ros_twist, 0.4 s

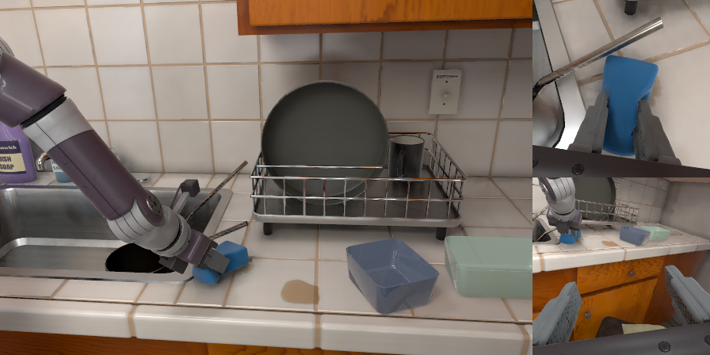R 332 -21 108, 58 81 -7, 77 -53 35, 94. L 418 432 30, 31 62 -72, 87 -50 -5, 31. Camera 613 -252 472, -12 92 -37, 99 12 -3

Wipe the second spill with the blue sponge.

right_twist: {linear: {x: -0.001, y: 0.001, z: 0.000}, angular: {x: 0.00, y: 0.00, z: 0.00}}
right_gripper: {position: 0.094}
left_twist: {linear: {x: 0.070, y: 0.041, z: -0.002}, angular: {x: -0.01, y: 0.00, z: -0.01}}
left_gripper: {position: 0.029}
